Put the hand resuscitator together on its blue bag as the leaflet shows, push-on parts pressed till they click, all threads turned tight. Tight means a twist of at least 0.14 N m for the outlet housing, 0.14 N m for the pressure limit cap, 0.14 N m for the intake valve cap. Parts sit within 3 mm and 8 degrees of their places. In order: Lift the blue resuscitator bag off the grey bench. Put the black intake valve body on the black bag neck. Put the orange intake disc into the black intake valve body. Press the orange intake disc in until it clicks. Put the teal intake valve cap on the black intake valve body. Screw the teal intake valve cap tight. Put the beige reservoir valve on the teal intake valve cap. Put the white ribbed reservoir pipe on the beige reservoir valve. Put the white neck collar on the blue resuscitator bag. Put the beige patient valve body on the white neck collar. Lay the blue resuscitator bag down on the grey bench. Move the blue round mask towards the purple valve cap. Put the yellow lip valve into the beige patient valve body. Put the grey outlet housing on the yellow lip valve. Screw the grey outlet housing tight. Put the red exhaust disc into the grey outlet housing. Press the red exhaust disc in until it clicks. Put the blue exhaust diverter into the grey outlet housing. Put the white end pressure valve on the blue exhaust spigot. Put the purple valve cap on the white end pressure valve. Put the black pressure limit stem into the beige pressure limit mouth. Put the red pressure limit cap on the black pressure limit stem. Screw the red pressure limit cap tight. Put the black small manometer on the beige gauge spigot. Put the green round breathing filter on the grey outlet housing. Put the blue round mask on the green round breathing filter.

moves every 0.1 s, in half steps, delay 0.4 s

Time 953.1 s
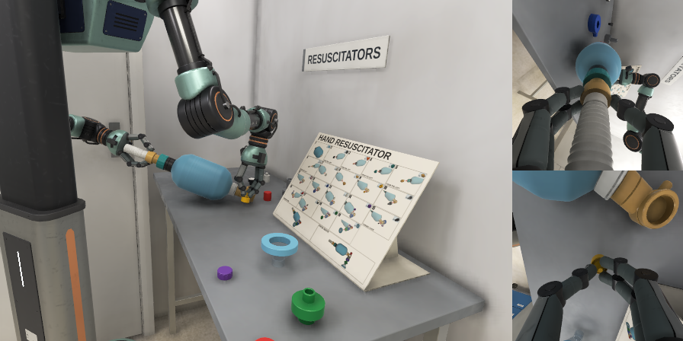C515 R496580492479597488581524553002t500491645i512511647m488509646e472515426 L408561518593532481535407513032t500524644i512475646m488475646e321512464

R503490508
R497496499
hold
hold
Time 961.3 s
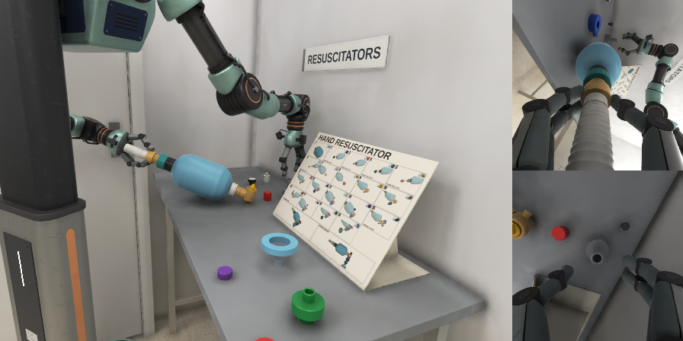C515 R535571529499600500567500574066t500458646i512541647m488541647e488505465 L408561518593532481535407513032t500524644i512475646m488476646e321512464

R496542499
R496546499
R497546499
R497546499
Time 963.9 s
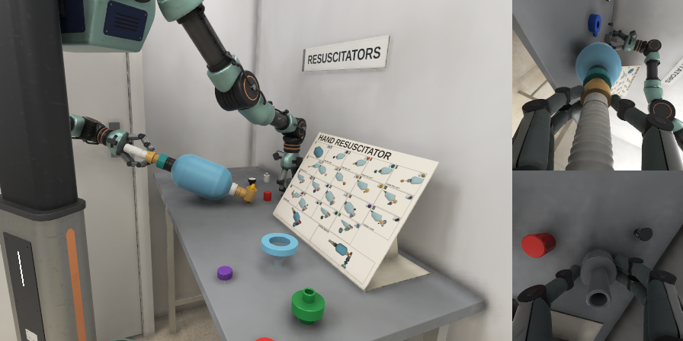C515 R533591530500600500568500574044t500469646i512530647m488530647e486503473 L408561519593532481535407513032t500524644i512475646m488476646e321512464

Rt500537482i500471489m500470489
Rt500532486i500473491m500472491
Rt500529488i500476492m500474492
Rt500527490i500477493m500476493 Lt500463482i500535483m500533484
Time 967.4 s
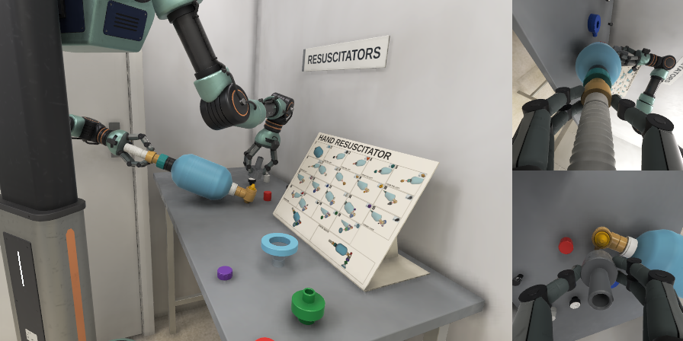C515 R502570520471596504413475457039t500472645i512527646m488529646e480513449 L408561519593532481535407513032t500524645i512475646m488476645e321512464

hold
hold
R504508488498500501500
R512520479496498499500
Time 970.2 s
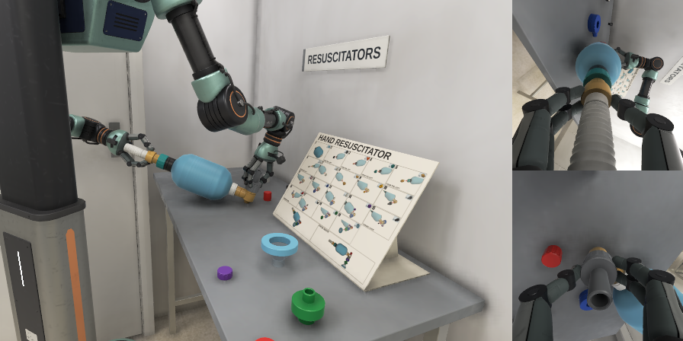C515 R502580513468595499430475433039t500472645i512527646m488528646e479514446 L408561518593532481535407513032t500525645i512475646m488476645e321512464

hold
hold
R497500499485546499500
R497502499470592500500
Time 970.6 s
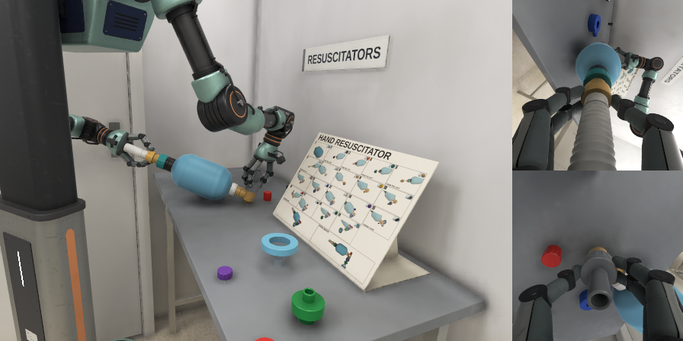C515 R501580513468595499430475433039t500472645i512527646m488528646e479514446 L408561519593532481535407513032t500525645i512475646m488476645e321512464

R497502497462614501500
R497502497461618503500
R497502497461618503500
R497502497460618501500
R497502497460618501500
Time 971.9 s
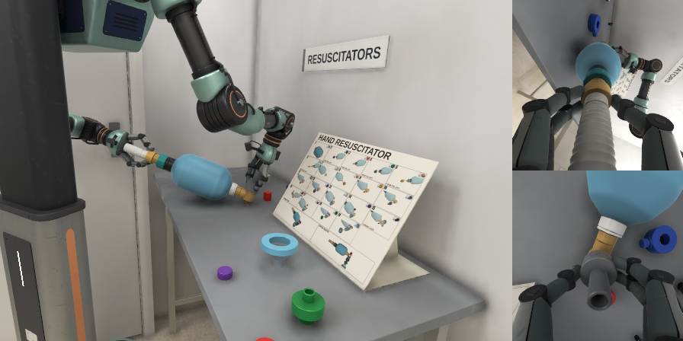C515 R501580512467594503477489597039t500472645i512527646m488528646e480514443 L408561518593532481535407513032t500525645i512475646m488476645e321512464

R497502499460620501500
R497502499460620501500
R497502499462618501500
R498502501463616503500
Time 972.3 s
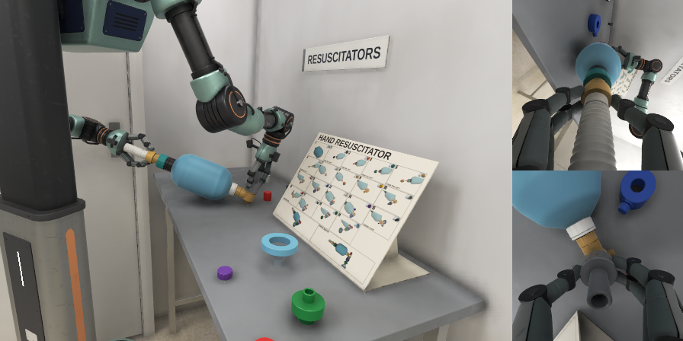C515 R501580513468595503553515583039t500472645i512527646m488528646e479514443 L408561518593532481535407513032t500525645i512475646m488476645e321512464

R497502499463616503500
R497502499460618501500
R497502499460618501500
R499502498461618503500
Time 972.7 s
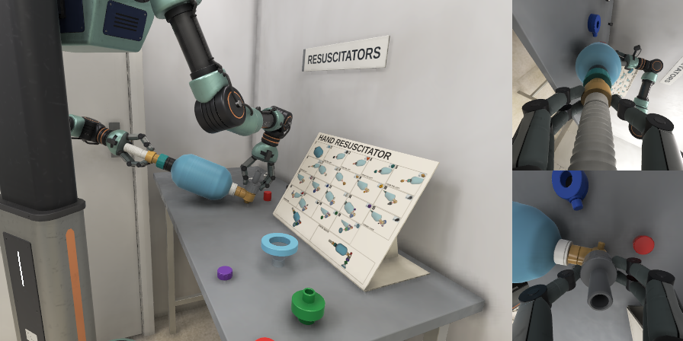C515 R501580513470595503595530511039t500472645i512527646m488528646e478514443 L408561519593532481535407512032t500525645i512475646m488476645e321512464

R499502498461616503500
R499502498460616501500 Lt500462480i500534484m500532485
R497502499462612501500
R497502499471586502500
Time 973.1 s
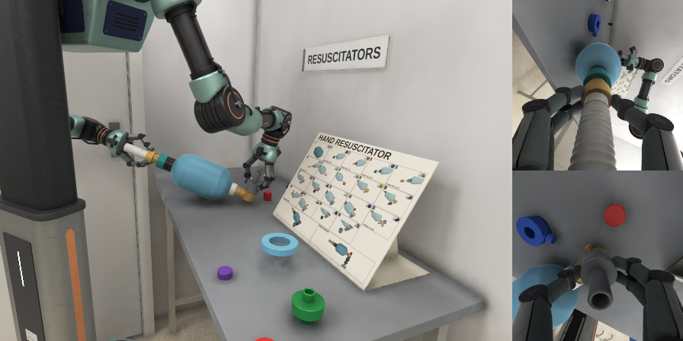C515 R501580513470596502569523432039t500472645i512527646m488528646e478514444 L408561519593532481535407513032t500525645i512475646m488476645e321512464

R497502499481556500500
R497502499490528501500
hold
hold
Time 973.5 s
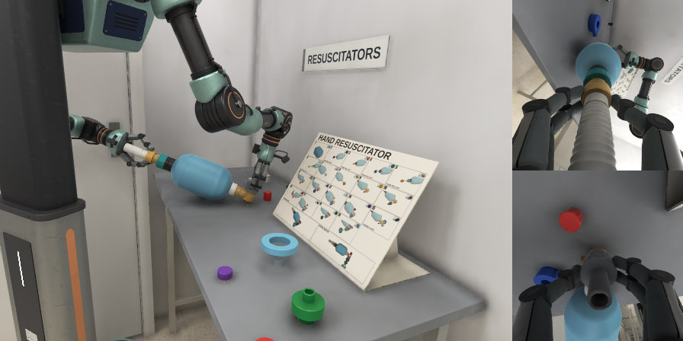C515 R501581513470595500498500400039t500472645i512527646m488528646e478514445 L408561519593532481535407513032t500525645i512475646m488476645e321512464

R499498498t500518495i500486496m500485496
R499496498t500506499i500495499m500495499
R499496498t500499500i500501500m500501500
Rt500498500i500502500m500502500
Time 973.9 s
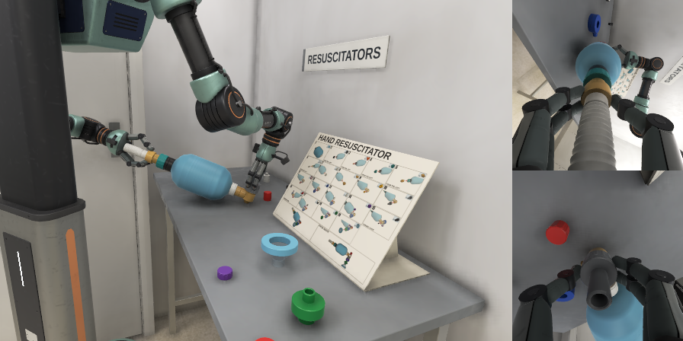C515 R501581513469595500473491404039t500472645i512527646m488528646e478514446 L408561518593532481535407513032t500525645i512475646m488476645e321512464

Rt500497500i500503500m500503500
R499496498504494499500t500496500i500504500m500504500
R497496499515460499500t500493500i500508500m500507500
R497496497527422499500m500505500
R497496497534398501500
R499498496536396500500
R497498499536394500500
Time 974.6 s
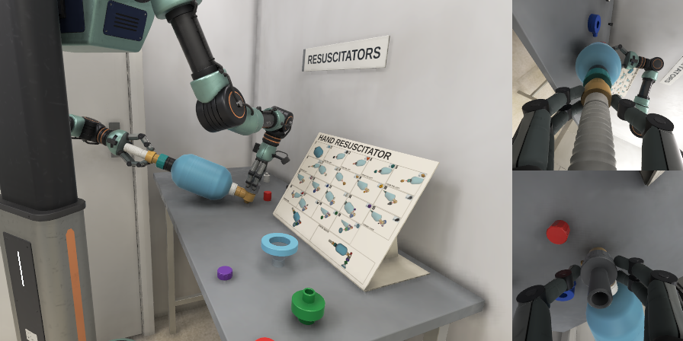C515 R501580513469595500474492404046t500468645i512530646m488532646e479514446 L408561519593532481535407513032t500525645i512475646m488476645e321512464

R497498499536394500500
R497496499535396498500
R499496498535396498500
R499498496535394498500
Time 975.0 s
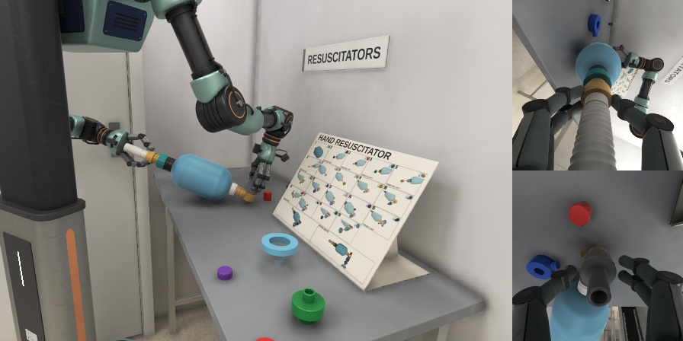C515 R501580513469595501535512407057t500462645i512537646m488536646e479514445 L408561519593532481535407513032t500525645i512475646m488476645e321512464

R499498496535396498500
R497498497535396498500
R497498499535394498500
R499498498535394498500
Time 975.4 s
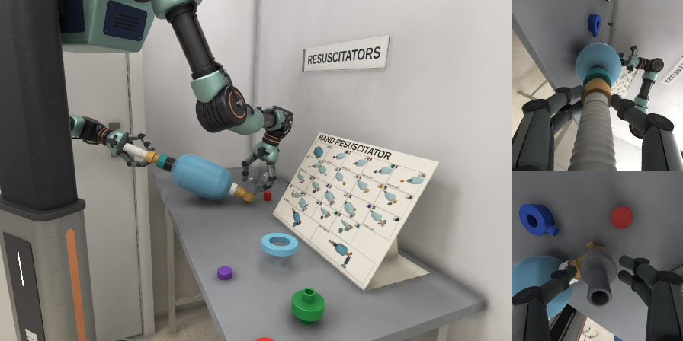C515 R501580513468595501587530461058t500462645i512537646m488536646e479514444 L408561519593532481535407513032t500525645i512475646m488476645e321512464

R499498498535394498500
R499498498535396498500
R499498496535394498500
R499498496535394498500
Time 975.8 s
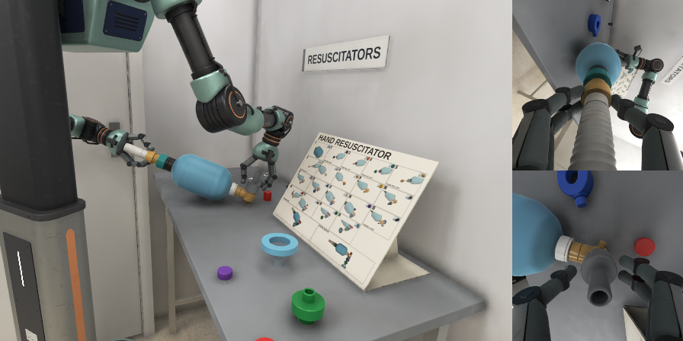C515 R501580513468595501588529537058t500462645i512537646m488536646e479514444 L408561519593532481535407513032t500525645i512475646m488476645e321512464

R499498498535396498500
R500500500535396498500
R502500499535394498500
R499498498535394498500
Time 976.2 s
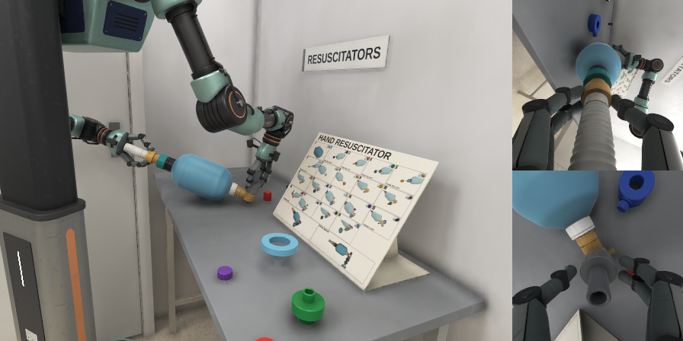C515 R501580512468595501538511592058t500462645i512537646m488536646e479514444 L408561519593532481535407513032t500525645i512475646m488476645e321512464

R499498498533402497500
R499498498522436496500
hold
hold
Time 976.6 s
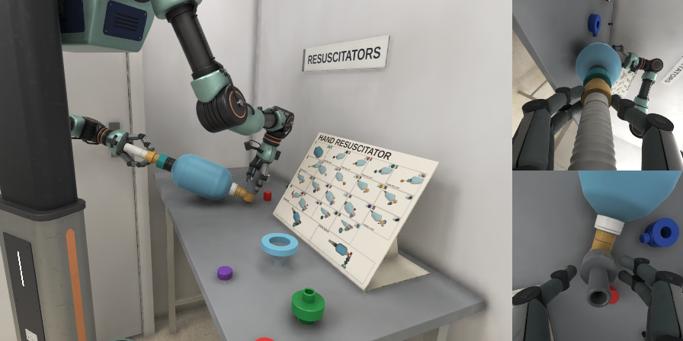C515 R501580512468595501465487593058t500462645i512537646m488536646e479514444 L408561519593532481535407513032t500525645i512475646m488476645e321512464

hold
R497498499t500508500i500492500m500492500
Rt500504500i500497500m500497500
Rt500518496i500486498m500486498
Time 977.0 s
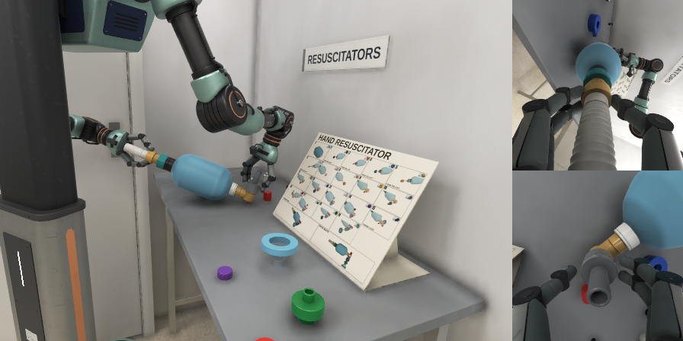C515 R501580512469595502427475564058t500462645i512537646m488536646e479514444 L408561519593532481535407513032t500525645i512475646m488476645e321512464

Rt500505500i500495500m500496500
Rt500499501i500496501m500496501
Rt500514496i500490498m500490498
Rt500532487i500478493m500478493
Rt500543477i500469487m500468487
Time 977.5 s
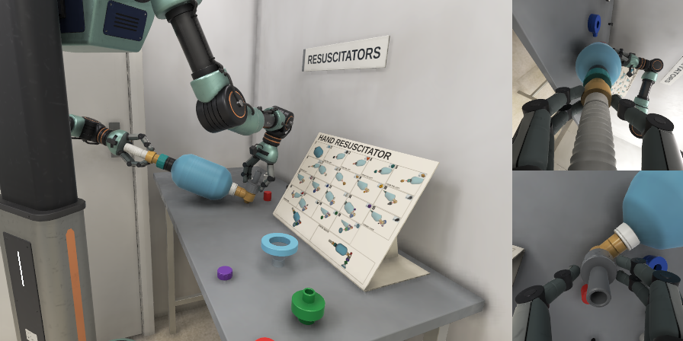C515 R501580513469595502428475564044t500470645i512531646m488531646e479514444 L408561519593532481535407513032t500525645i512475646m488476645e321512464

Rt500540479i500469488m500469488
Rt500540479i500468488m500469488
Rt500538481i500469489
R497496499500500500500m500470489
Rt500537482i500470489
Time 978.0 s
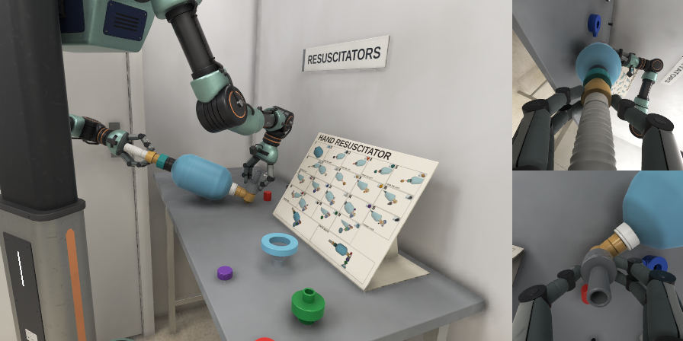C515 R501580513469595502428475564038t500473644i512528646m488528646e479514444 L408561519593532481535407513032t500525645i512475646m488476645e321512464

R497496499492524501500m500471489
R497498499477568502500
R497498499466600501500m500471490
R497496499460614501500
R497496497460614501500
R497498499463616503500t500536483i500471490
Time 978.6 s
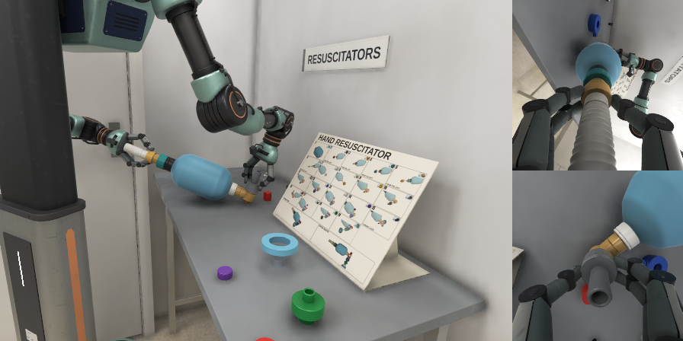C515 R501580512468595502432476569038t500473644i512528646m488528646e479514444 L408561519593532481535407513032t500524645i512475646m488476645e321512464

R497498499463616503500
R497496499460618501500
R497498499460618501500
R498498501462616501500
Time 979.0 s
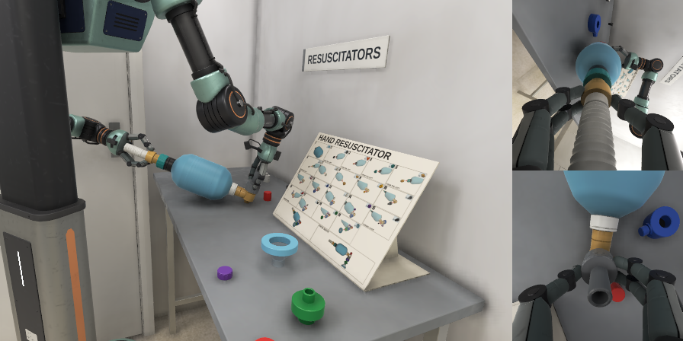C515 R501580512468595501498498600038t500473644i512528646m488528646e479514444 L408561519593532481535407513032t500525645i512475646m488476645e321512464

R498498501460618501500
R498498501463616503500
R498498501463618503500t500535484m500472490
R499498498460618501500
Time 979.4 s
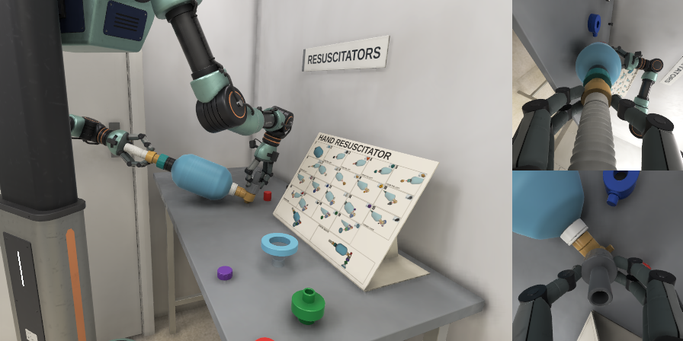C515 R501580512468595501570523567038t500473644i512528646m488528646e479514444 L408561519593532481535407513032t500525645i512475646m488476645e321512464

R499498498463608503500
R499498498469592502500
R499498498477574500500
R499498498481558500500
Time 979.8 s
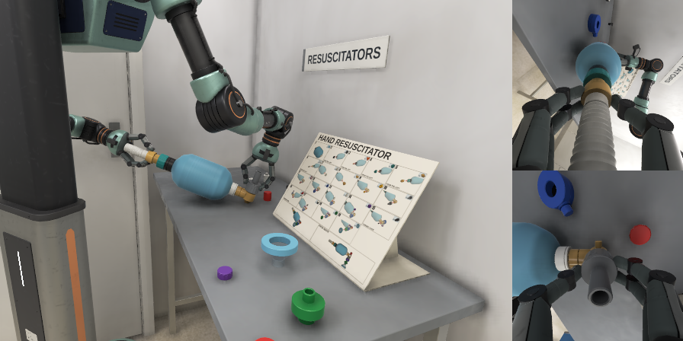C515 R501580513468595502594532488038t500473644i512528646m488528646e479514444 L408561519593532481535407513032t500525645i512475646m488476645e321512464

R499498498485546499500
R499498498487538500500
R500498500487536500500
R500498500488534502500
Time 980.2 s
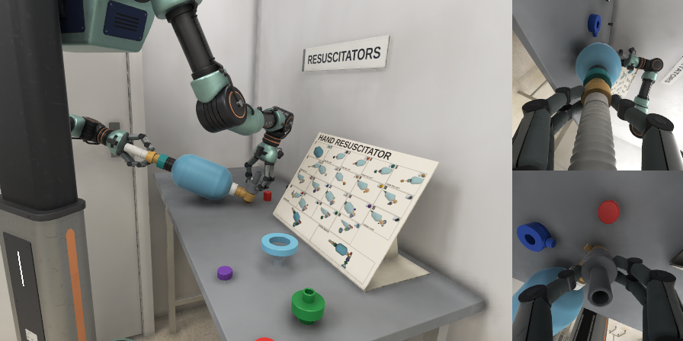C515 R501580513468595501564523427038t500473644i512528646m488528646e479514444 L408561519593532481535407513032t500525645i512475646m488476645e321512464

R500498500492526501500
R499498498496514499500
hold
hold
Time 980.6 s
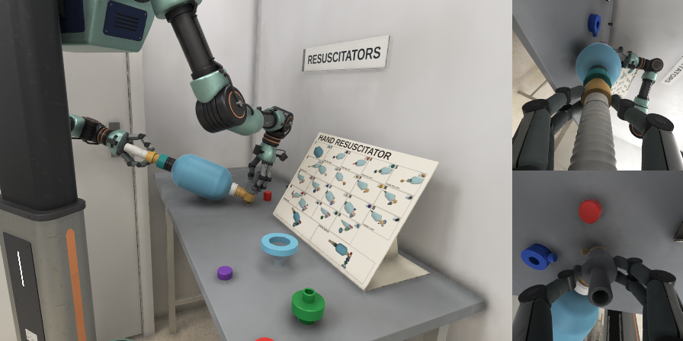C515 R501580513468595501540515410038t500473644i512528646m488528646e479514444 L408561519593532481535407513032t500525645i512475646m488476645e321512464

R497498499502498499500t500527489i500478493m500478493
R497498499502496499500t500510497i500492498m500492498
R499498498502496499500t500499500i500501500m500501500
Rt500498500i500502500m500502500
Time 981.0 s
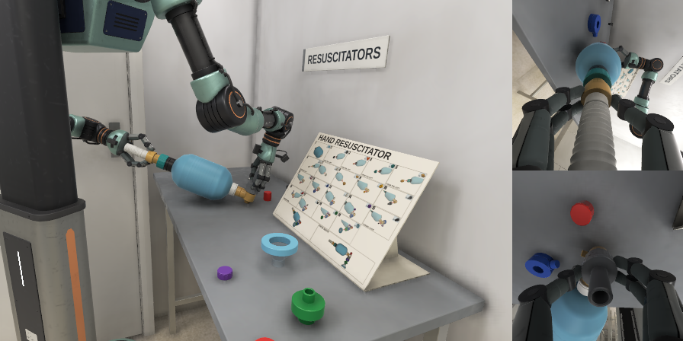C515 R501580513468595501530511405038t500473644i512528646m488528646e479514445 L408561519593532481535407513032t500525645i512475646m488476645e321512464

Rt500497500i500503500m500503500
R499496498t500497500i500504500m500504500
R499490498t500492500i500507500m500507500
R502482499t500493501
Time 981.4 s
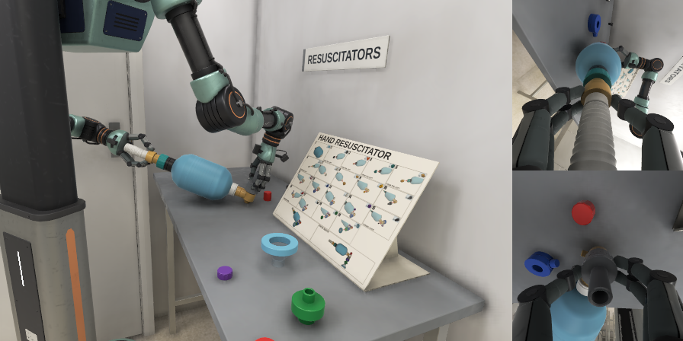C515 R501580513468595501532512406041t500471644i512529646m488529646e479514445 L408561518593532481535407513032t500525645i512475646m488476645e321512464

R506470498
R512460498
R514454497
R514452497
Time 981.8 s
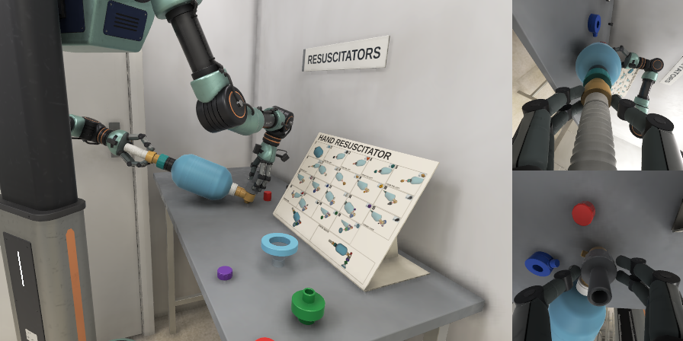C515 R501580513468595501532512406050t500467645i512534646m488533646e479514444 L408561519593532481535407513032t500525645i512475646m488476645e321512464

R514454497
R512456498
R506472498
hold
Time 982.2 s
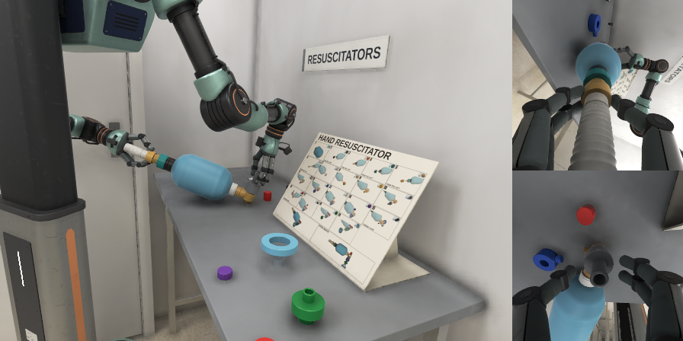C515 R503573513469595501532512406059t500462645i512537646m488537646e482513443 L408561518593532481535407513032t500525645i512475646m488476645e321512464

hold
hold
hold
R499480498
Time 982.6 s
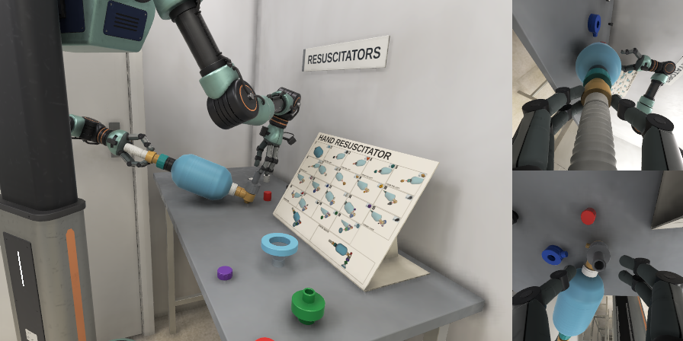C515 R506565513469595501532512406059t500462645i512538646m488537646e486511442 L408561519593532481535407513032t500525645i512475646m488476645e321512464

R499464498
R499458498
R497466499
R497480499
R497490499
Li500533485m500531486
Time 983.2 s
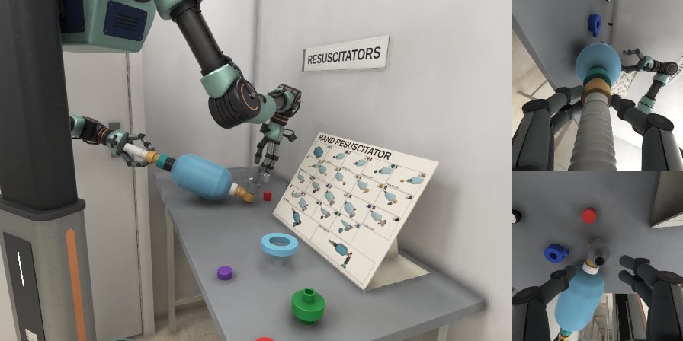C515 R506562513469595501532512406059t500462645i512538646m488537646e487510442 L408561519593532481535407513032t500525645i512475646m488476645e321512464

hold
hold
B499501499
L501498502 B498501497
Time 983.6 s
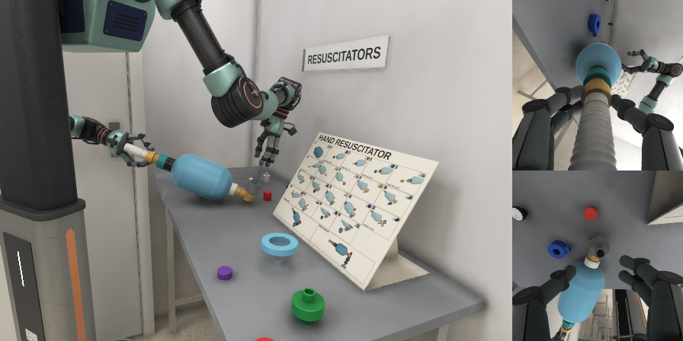C515 R506557513469595501532512406059t500462645i512538646m488537646e488509442 L408561518593532481535407513032t500525645i512475646m488476645e321512464

L501498504500498500500 B496503495
L502498506500496500500 B495504493
L503498508500496500500 B493505492
L504496511500496500500 B492506490
L507496514500494500500 B491507488
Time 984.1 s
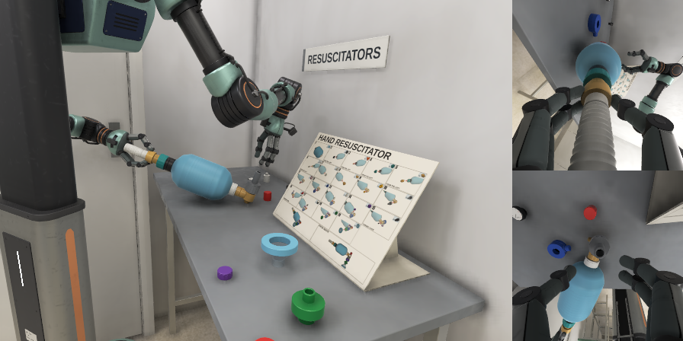C515 R506557512468595501532512406059t500462645i512538646m488537646e488509441 L408561519593532481535407512032t500524645i512475646m488476645e321512464

L507498514502494499500 B490508487
L505498515499494498500 B489508486
L508498516499494498500 B488509484
L508498516500492500500 B487510483
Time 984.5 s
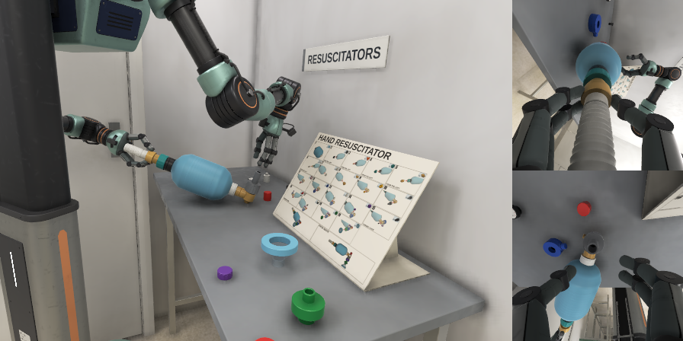C515 R505557508468595502530512405059t500462645i512538646m488537646e485509437 L408561518593533481535407513032t500524645i512475646m488476645e319513464

L509498518500492500500 B487510483
L509498520500492500500 B487510482
L509498520502492499500 B487510481
L512498521502492499500 B486511481
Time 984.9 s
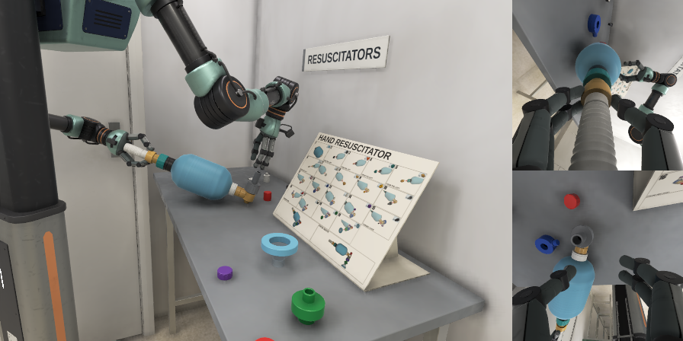C515 R502557501469595503526512404059t500462645i512538646m488537646e479509431 L408561519593532481535407513032t500525645i512475646m488476645e316513465

L511498519500494500500 B486511482
L509498518500494500500 B487510483
L509498518500492500500 B487510483
L508498516500492500500 B488509484
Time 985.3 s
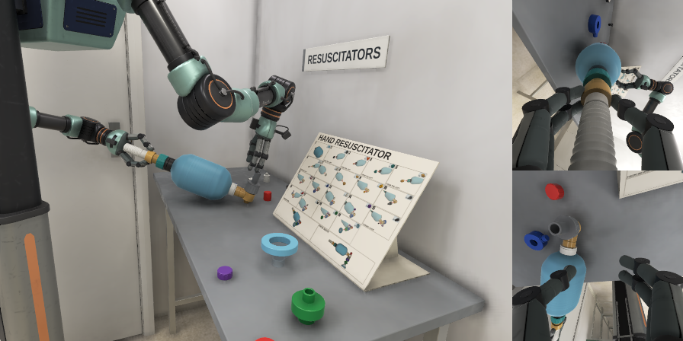C515 R498557491469595505521512403059t500462645i512538646m488537646e472509423 L408561518593532482535407513032t500524645i512475646m488476645e313514467

L508498516500494500500 B488509485
L507498513500496500500 B490507487
L507498513500496500500 B491507488
L506496511499494498500 B492506489
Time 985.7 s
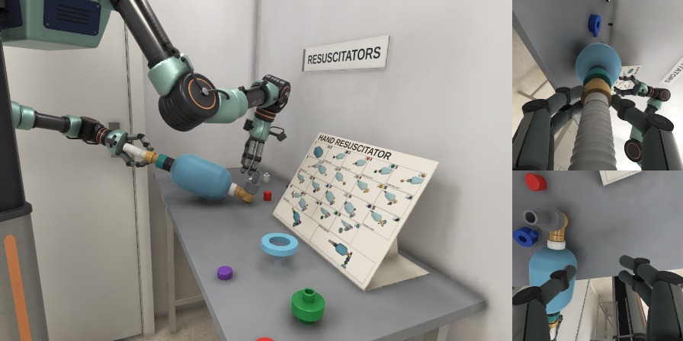C515 R493557483469595507516512402059t500462645i512538646m488537646e464509416 L408561518593532481535407513032t500524645i512475646m488476645e310515468

L506496511 B493505491
L503498508500498500500 B494504493
L501498504 B496503495
L498498501500498500500
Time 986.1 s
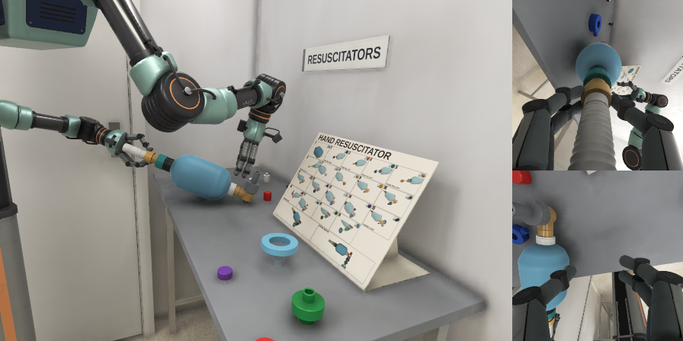C515 R490557476469595508512512401059t500462645i512538646m488537646e458509410 L407561518593532481535407513032t500524645i512475646m488476645e307516470

hold
hold
hold
hold
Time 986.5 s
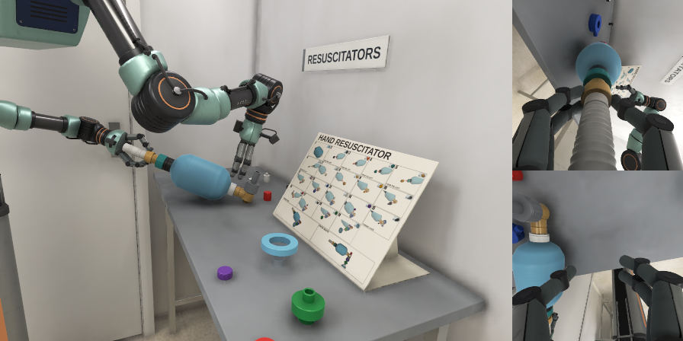C515 R487557472470595509510512401059t500462645i512538646m488537646e454509407 L407561518593532481535407513032t500524645i512475646m488476645e306516471

L497498499
hold
hold
hold
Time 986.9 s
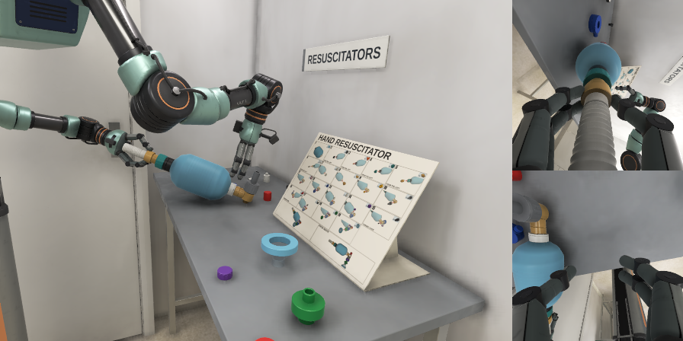C515 R488557472470595509510512401059t500462645i512538646m488537646e454509407 L407561518593532482535407513032t500524645i512475646m488476645e305516471

Rt500497501i500503501m500504501
Rt500486503i500513503m500514503
Rt500476503i500523503m500526503
Rt500472500i500526500m500527500
Rt500477497i500524497m500523497
Rt500486497
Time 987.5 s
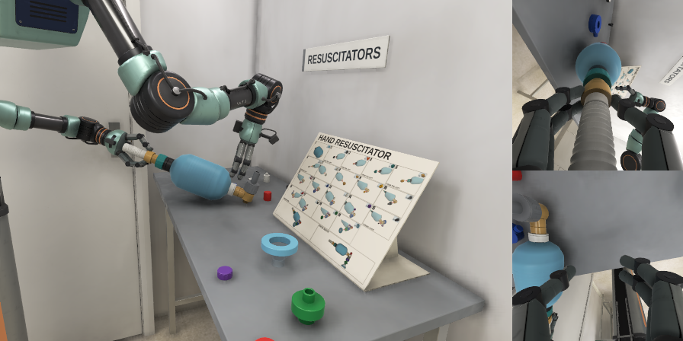C515 R487557472470595509510512401063t500460646i512539647m488539647e454509407 L407561518593532482535407513032t500524645i512475646m488476645e305516471

hold
hold
R491518475499500504500t500501500i500499500m500498500
R484538448497500510500t500510500i500490500m500490500
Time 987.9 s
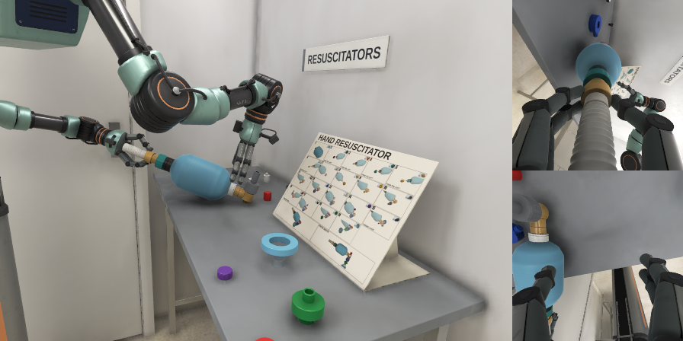C515 R487557472470595509510512401123t500429647i512569648m488570648e454509407 L407561518593532482535407513032t500524645i512475646m488476645e305516471

R476556419496500512500t500512500i500488500m500488500
R472562404496500514500t500511500i500489500m500489500
R468564390495502517500t500508500i500489500m500489500
R469560388495504517500t500506500i500489500m500489500
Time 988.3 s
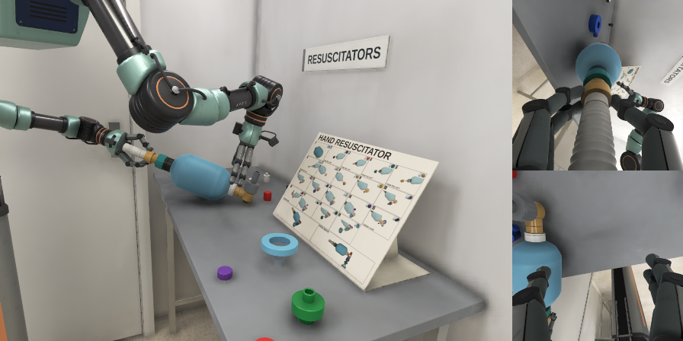C515 R487560469468594508509512401126t500426646i512572647m488572647e454509406 L407561518593532481535407513032t500524645i512475646m488476645e305516471

R468552386495504515500t500505500i500489500m500489500
R469546382494506513500t500506499i500489499m500489498
R470538379493506511500t500507499i500489495m500489494
R471532377493508511500t500508499i500488490m500488489
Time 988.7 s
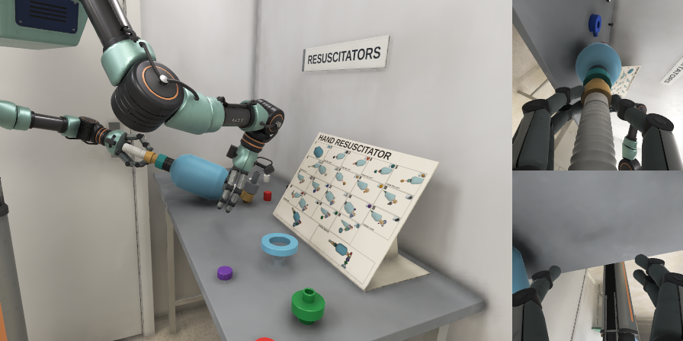C515 R481572450458591505507509401099t500440646i512557647m488556647e452506391 L407561518593532481535407513032t500524645i512475646m488476645e305516471

R474526373493510509500t500509499i500488485m500488486
R479518374492510507500t500509495i500496493m500496493
R482512371491510505500t500509492i500497493m500497494
R487506373491510503500t500510489i500498497
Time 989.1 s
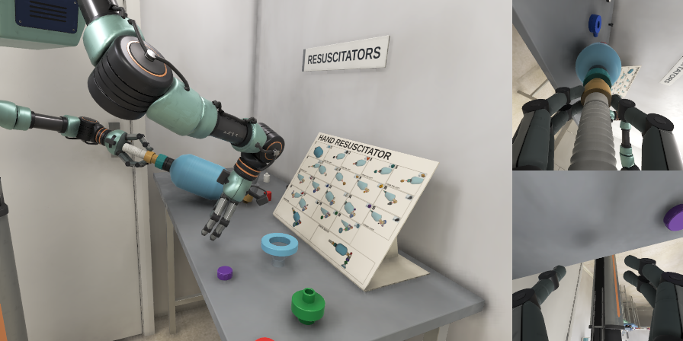C515 R475582425450586503503505400077t500448645i512542644m488541643e451499376 L407561518593532481535407513032t500524645i512475646m488476645e305516471

R494500375489510500500t500505493
R504496378489512493500t500503495
R527500395492512484500t500502496
R551508410494510472500t500504498i500498500m500498500
